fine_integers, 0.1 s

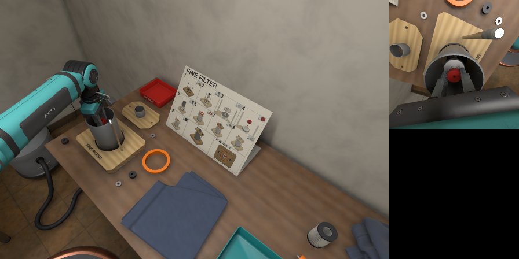R 614 191 981, 0 0 -100, -91 -42 0, 29. Base. Camera 281 -432 1654, 56 33 -76, 52 -85 1
61382,19123,98053,-26441,16939,-10,2877,0,0,0

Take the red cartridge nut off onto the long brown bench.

61387,19170,98319,-30151,8804,5,0,0,-11,-1
